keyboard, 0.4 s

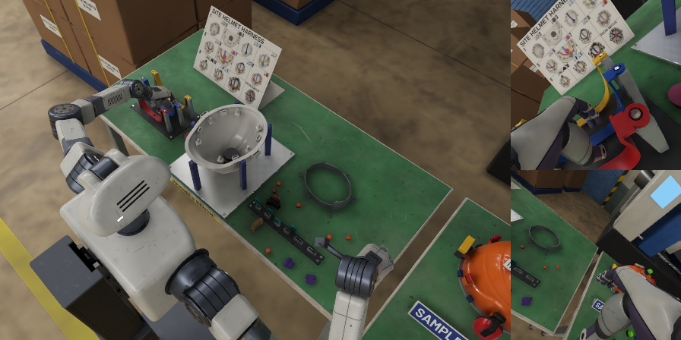R 263 1009 386, 0 100 0, 69 0 72, 96, tips 15 -12 123, 21 106 124, 4 106 125, -13 107 122, -28 104 102. L -375 1317 1209, 3 100 3, -69 5 -72, 33, tips 15 -22 124, 24 -71 125, 6 -71 126, -10 -40 66, -21 -39 60. Base. Camera 2113, 0 83 56, 100 0 0

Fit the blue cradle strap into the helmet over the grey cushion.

L> f11 j1 x1
